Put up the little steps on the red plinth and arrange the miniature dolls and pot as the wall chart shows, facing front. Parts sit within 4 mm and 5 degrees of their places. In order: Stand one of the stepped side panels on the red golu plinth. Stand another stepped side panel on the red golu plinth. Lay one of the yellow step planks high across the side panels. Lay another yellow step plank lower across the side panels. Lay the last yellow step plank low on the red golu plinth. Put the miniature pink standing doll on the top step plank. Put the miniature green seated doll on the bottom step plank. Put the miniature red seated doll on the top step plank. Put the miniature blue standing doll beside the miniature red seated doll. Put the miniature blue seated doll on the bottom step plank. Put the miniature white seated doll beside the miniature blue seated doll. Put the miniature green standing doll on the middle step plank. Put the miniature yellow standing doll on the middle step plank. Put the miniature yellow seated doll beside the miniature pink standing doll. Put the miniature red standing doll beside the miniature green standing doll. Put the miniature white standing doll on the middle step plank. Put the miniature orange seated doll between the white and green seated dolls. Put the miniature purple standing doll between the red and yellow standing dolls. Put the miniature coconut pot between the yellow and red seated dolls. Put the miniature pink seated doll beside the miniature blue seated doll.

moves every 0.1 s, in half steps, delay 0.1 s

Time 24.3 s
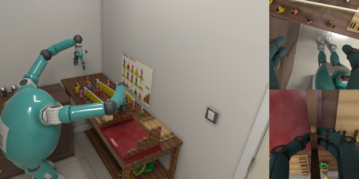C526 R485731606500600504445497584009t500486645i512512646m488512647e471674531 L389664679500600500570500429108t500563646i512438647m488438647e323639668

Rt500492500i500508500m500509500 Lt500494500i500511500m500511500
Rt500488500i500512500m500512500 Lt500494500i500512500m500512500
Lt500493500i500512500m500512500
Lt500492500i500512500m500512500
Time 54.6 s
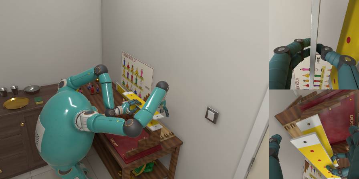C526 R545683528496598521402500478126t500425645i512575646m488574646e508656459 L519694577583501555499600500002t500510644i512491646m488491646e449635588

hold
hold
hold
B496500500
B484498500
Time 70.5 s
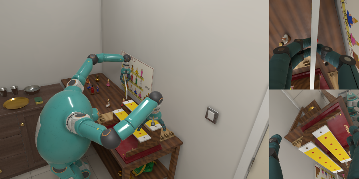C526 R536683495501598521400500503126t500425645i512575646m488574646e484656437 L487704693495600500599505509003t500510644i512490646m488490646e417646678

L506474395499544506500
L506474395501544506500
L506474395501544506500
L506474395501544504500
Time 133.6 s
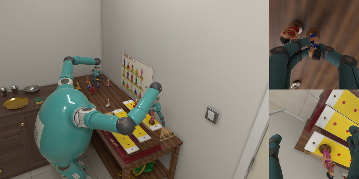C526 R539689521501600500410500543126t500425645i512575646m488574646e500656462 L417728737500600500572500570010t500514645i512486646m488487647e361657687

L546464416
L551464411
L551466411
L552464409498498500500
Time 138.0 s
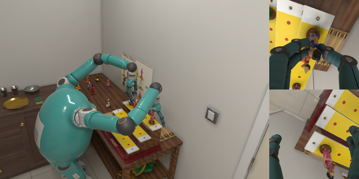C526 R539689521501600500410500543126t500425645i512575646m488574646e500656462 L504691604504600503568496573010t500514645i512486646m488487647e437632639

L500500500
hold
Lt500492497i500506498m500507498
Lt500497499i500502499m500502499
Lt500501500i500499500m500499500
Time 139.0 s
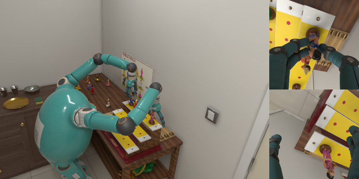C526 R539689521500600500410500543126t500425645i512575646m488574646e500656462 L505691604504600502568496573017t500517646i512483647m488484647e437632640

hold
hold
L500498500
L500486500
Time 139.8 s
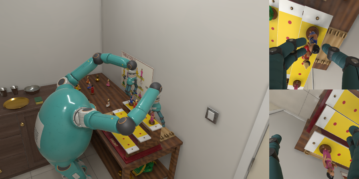C526 R539689521500600500410500543126t500425645i512575646m488574646e500656462 L505684604504600502568496573030t500524646i512477647m488477647e436630638

L483470523500508500500
L469494542500514502500e469488539
L457512558500520502500
L448522573500524500500
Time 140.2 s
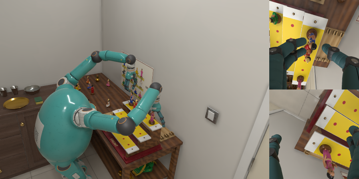C526 R539689521500600500410500543126t500425645i512575646m488574646e500656462 L501677609504600502572496569030t500524646i512477647m488477647e432627641

L442526580500528500500
L438526581500530502500
L438526581500530502500
L438526583500528502500
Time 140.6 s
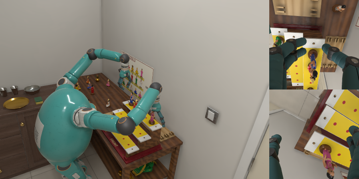C526 R539689521500600500410500543126t500425645i512575646m488574646e500656462 L487683628504600501586496550030t500524646i512477647m488477647e416630663

L438526583502528502500e426520560
L440526583502530502500e426520552
L440524581502530502500
L438524581500528502500
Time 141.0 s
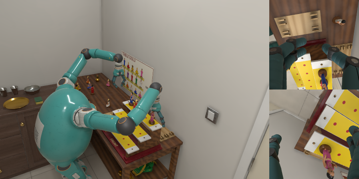C526 R539689521500600500410500543126t500425645i512575646m488574646e500656462 L474688646503600500595497530030t500524646i512477647m488477647e400635675

L438528583500528502500
L438526583502530500500
L440526581502530500500
L440526581502528502500e429524518
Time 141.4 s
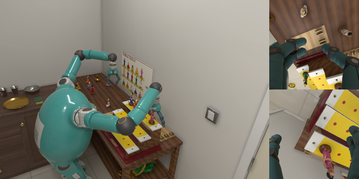C526 R539689521500600500410500543126t500425645i512575646m488574646e500656462 L462693662503600500599497511030t500524646i512477647m488477647e388641681

L438526581500528502500
L438524581500530502500
L438526583502530502500
L440526583502530500500
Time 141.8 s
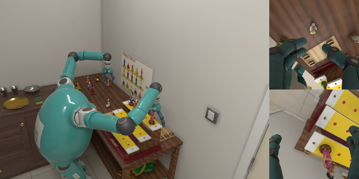C526 R539689521500600500410500543126t500425645i512575646m488574646e500656462 L448699680502600499599498489030t500524646i512477647m488477647e373647685

L440526581502530500500
L438526581502528502500
L438526581502528502500
L438526583502530500500
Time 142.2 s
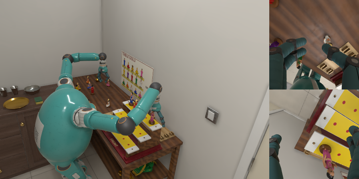C526 R539689521500600500410500543126t500425645i512575646m488574646e500656462 L433705700501600499594498466030t500524646i512477647m488477647e358653685

L438526581502530500500
L438526581502530502500
L440526581502530502500
L440526583502530500500
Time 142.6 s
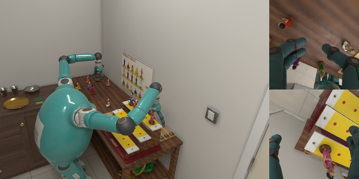C526 R539689521500600500410500543126t500425645i512575646m488574646e500656462 L422710716501600499585499448030t500524646i512477647m488477647e353656684

L438524583502530500500
L438524581500530500500
L440526581502530500500e509504504
L440526581502530500500e517502506
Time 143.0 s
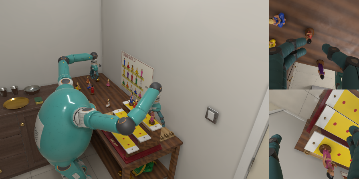C526 R539689521501600500410500543126t500425645i512575646m488574646e500656462 L406717736501600499570499429030t500524646i512477647m488477647e353658685

L440524579502530500500
L441524577502528500500
L446524572502526502500
L460516555502520502500
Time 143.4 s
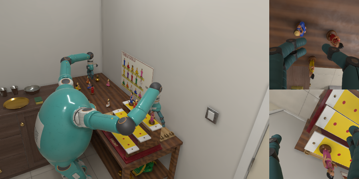C526 R539689521501600500410500543126t500425645i512575646m488574646e500656462 L395721751501600499556499417030t500524646i512477647m488477647e358660687

L475510533502514500500
L488504516
hold
hold
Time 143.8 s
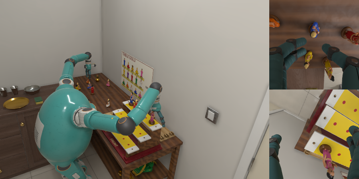C526 R539689521501600500410500543126t500425645i512575646m488574646e500656462 L389724760500600500546500411030t500524646i512477647m488477647e364663689

hold
L500514500t500503500i500497500m500497500
L502532502
L504554503500498500500
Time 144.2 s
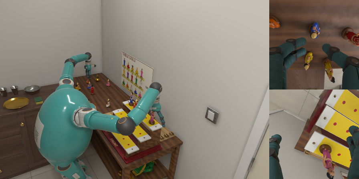C526 R539689521500600500410500543126t500425645i512575646m488574646e500656462 L389727760500600500546500411034t500526646i512475647m488475647e364664689

L505566503
L506568501
L504564501
L500552500
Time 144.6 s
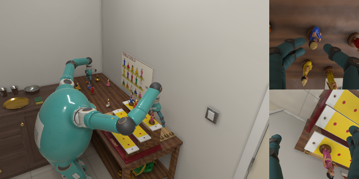C526 R539689521500600500410500543126t500425645i512575646m488574646e500656462 L390742760500600500547500412036t500527646i512474647m488474647e366669691

L500538500
L500520500
hold
hold
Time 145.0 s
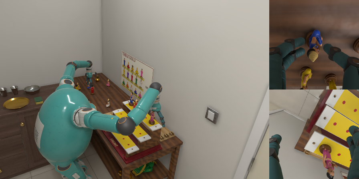C526 R539689521501600500410500543126t500425645i512575646m488574646e500656462 L390747760500600500547500412036t500527646i512474647m488474647e366672691

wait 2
Lt500494500i500505500m500506500
hold
Lt500494500i500505500m500506500
Lt500494500i500505500m500506500
Lt500494500i500505500m500506500
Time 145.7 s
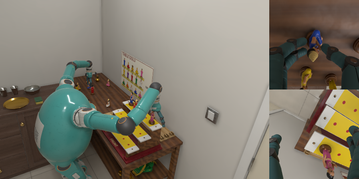C526 R539689521500600500410500543126t500425645i512575646m488574646e500656462 L390747760500600500547500412026t500522646i512479647m488479647e366672691

Lt500494500i500505500m500506500
Lt500494500i500505500m500507500
Lt500498499i500501500m500502499
Lt500494497i500503498m500505497
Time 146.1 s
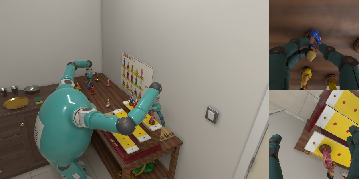C526 R539689521500600500410500543126t500425645i512575646m488574646e500656462 L390747760500600500547500412017t500517647i512483647m488484648e366672691

Lt500490495i500506497m500508496
Lt500487495i500509497m500510496
hold
L500492500t500489496
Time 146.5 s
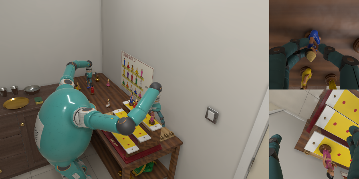C526 R539689521500600500410500543126t500425645i512575646m488574646e500656462 L390747760500600500547500412015t500516645i512484646m488484647e366672691

L500476500
L501454496
L504430491
Re500500500 L510412480500504500500e478454487
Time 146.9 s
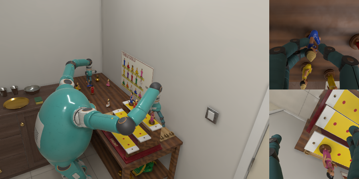C526 R539689521500600500410500543126t500425645i512575646m488574646e500656462 L390738759500600500547500412015t500516646i512484647m488484647e364667690

L518406465500508500500
L524408452500512500500
L530416443500514502500
L537426432498516500500
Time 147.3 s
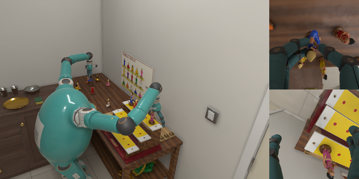C526 R539689521500600500410500543126t500425645i512575646m488574646e500656462 L395718750500600501540501408015t500516646i512484647m488484647e356659686

L543442421498518500500
L547460414500520500500
L550476408500522500500
L551486404498524500500
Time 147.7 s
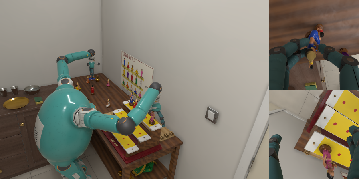C526 R539689521500600500410500543126t500425645i512575646m488574646e500656462 L405708731500600501525501403015t500516646i512484647m488484647e348657683

L553490403498524500500
L553490405498522500500
L553490405498522500500
L551490402498522500500
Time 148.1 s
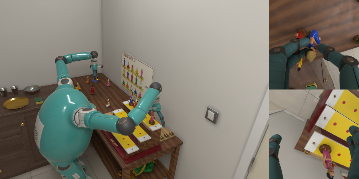C526 R539689521500600500410500543126t500425645i512575646m488574646e500656462 L415706713500600501510501401015t500516646i512484647m488484647e347656682

L551492402498524500500
L553490405498524500500
L553490405498522500500e538482506
L553490405498522500500
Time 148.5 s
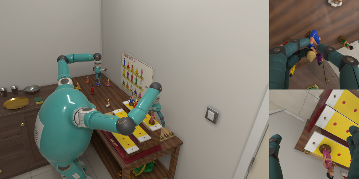C526 R539689521501600500410500543126t500425645i512575646m488574646e500656462 L426704692500600500493500400015t500516646i512484647m488484647e351655683

L551488404500522500500
L551490404500522500500
L551490404498524500500
L553490405498524500500
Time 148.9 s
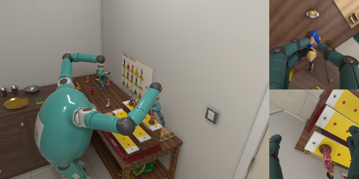C526 R539689521501600500410500543126t500425645i512575646m488574646e500656462 L438702668500600500474500404015t500516646i512484647m488484647e366649685

L553490405498522500500e577470496
L551490404498522500500e583466487
L551490402500524500500
L551492404500524500500
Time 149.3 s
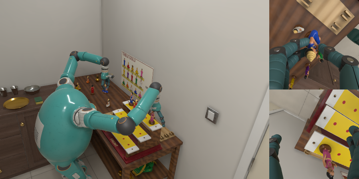C526 R539689521500600500410500543126t500425645i512575646m488574646e500656462 L449700647499600500457500410015t500516646i512484647m488484647e384643683

L553486405498522498500
L551490404498522500500e589474464
L551490404500522500500e591474454
L551490404500522500500e588478449
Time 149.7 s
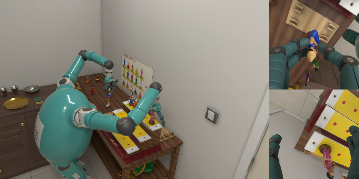C526 R539689521501600500410501543126t500425645i512575646m488574646e500656462 L460698626500600501443500418015t500516646i512484647m488484647e404637675

L551492404498524500500e585484444
L551490404498524498500
L551494404500522500500
L551502404500522500500
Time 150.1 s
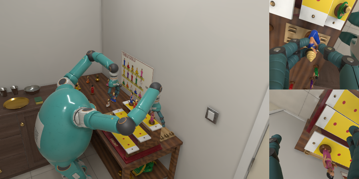C526 R539689521500600500410500543126t500425645i512575646m488574646e500656462 L470696608500600500431500428015t500516646i512484647m488484647e418635665

L551514404498522498500e572504427
L550526410498522498500e566508428
L544536419500520500500
L534540434500516500500
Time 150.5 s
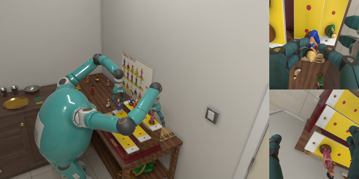C526 R539689521500600500410500543126t500425645i512575646m488574646e500656462 L482701585499600500419500442015t500516646i512484647m488484647e438637645

L524530456498510498500
L513518478498506498500
L504508493
hold
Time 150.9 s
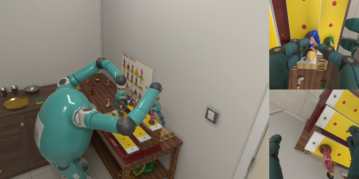C526 R539689521501600500410500543126t500425645i512575646m488574646e500656462 L485706579500600500416500446015t500516646i512484647m488484647e442640640

hold
hold
B499498500
B495494500
B490488500
